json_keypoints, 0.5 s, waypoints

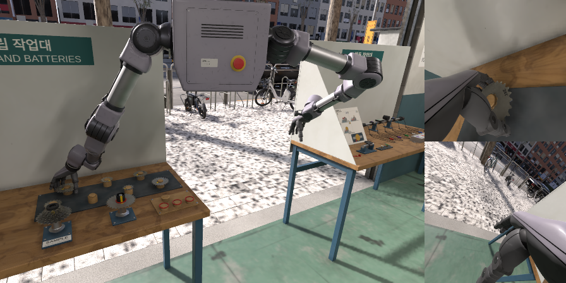R 372 -509 247, 0 0 -100, 100 0 0, 96, tips 15 -12 123, 26 105 124, 5 106 125, -16 106 122, -40 102 103. L 298 651 22, -10 2 -100, -52 -85 3, 88, tips 15 -4 126, 26 -110 121, 5 -103 125, -16 -102 122, -39 -100 104. Base. Camera -883 142 666, 93 -14 -33, -14 -99 3
{"right": {"points": [371.6, -509.4, 367.2, 313.6, -509.4, 247.2, 429.6, -509.4, 247.2], "thumb": [15.0, -12.1, 123.1], "index": [25.9, 105.4, 124.4], "middle": [5.0, 106.3, 125.3], "ring": [-16.1, 106.2, 121.7], "little": [-39.7, 102.0, 103.2]}, "left": {"points": [309.2, 648.4, 141.9, 269.4, 604.7, 24.3, 325.8, 696.8, 20.6], "thumb": [15.1, -3.6, 125.5], "index": [26.4, -109.9, 121.1], "middle": [5.0, -103.5, 124.8], "ring": [-15.7, -102.1, 122.0], "little": [-39.3, -100.1, 104.1]}, "base": [0.0, 0.0, 0.000]}

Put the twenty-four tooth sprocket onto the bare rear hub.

{"right": {"points": [371.3, -509.4, 367.2, 313.3, -509.4, 247.2, 429.3, -509.4, 247.2]}, "left": {"points": [310.1, 649.1, 145.6, 274.2, 611.9, 27.8, 322.7, 690.9, 24.6], "thumb": [16.0, -22.6, 125.6], "index": [26.4, -101.3, 124.1], "middle": [5.0, -95.2, 126.0], "ring": [-15.8, -100.1, 122.7], "little": [-39.0, -100.2, 104.1]}, "base": [0.1, 0.0, 0.000]}
